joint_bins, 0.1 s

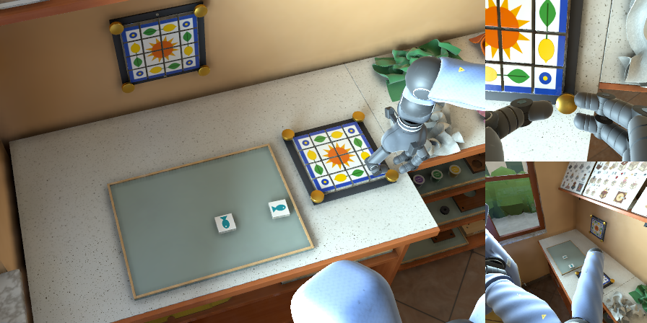R joints 129 60 -132 118 -75 12 -128, 643 -435 47, 1 1 -100, 2 -100 -1, 26, tips 0 -28 158, 15 19 161, -15 21 161. Torso joints 552. Base. Camera -117 233 1358, 55 -19 -81, -31 -95 1

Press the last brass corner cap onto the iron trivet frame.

130 123 131 124 126 134 129 88 128 126 133 128 135 135 128 134 135 128 128 128 128
